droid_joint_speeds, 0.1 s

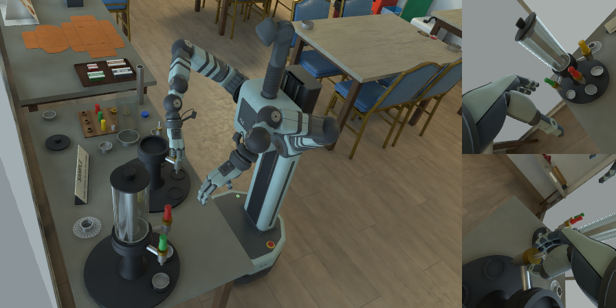R joints 124 18 71 97 36 -25 -71, 462 59 962, 0 1 -100, 21 98 1, 25, tips 8 20 104, 20 58 105, 5 59 105, -8 34 48. L joints 169 41 27 80 64 -34 -58, 501 400 1140, 0 -1 -100, -100 -6 0, 81, tips 13 10 103, 18 -89 104, 3 -89 105, -11 -90 102. Torso joints 625. Base. Camera 918 996 1939, -45 -60 -66, -87 47 16

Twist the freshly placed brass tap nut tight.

[0.23, -0.22, 0.16, 0.40, 0.72, 0.98, 1.85, 0.87, 0.016, 0.007, 0.000, 0.000, 0.000, 0.000, 0.000, 0.000, 0.000, 0.000, 0.000, 0.000, 0.00, -0.01, 0.00, -0.01, 0.01, -0.01, 0.00, 0.00, 0.000, 0.000, 0.000, 0.000, 0.000, 0.000, 0.000, 0.000, 0.000, 0.000, 0.000, 0.000, -0.004, 0.000, 0.000, 0.00]
